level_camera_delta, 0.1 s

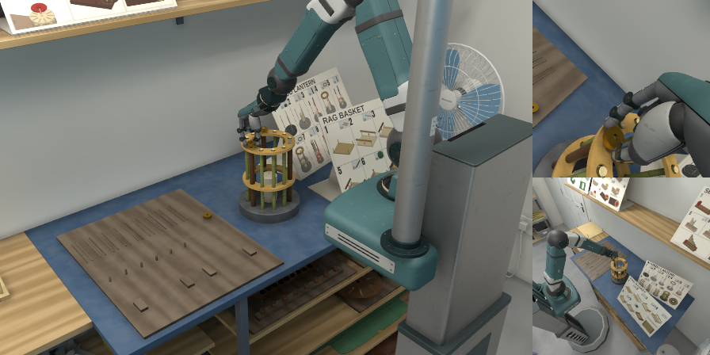R -55 665 1418, 0 100 0, -67 0 74, 3, tips 2 34 124, 28 58 126, 7 45 69. Base. Camera 1764, -1 48 88, 100 2 0

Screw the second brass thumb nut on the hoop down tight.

R500500500500500500497t510507498i494492496m500500499 B500500500
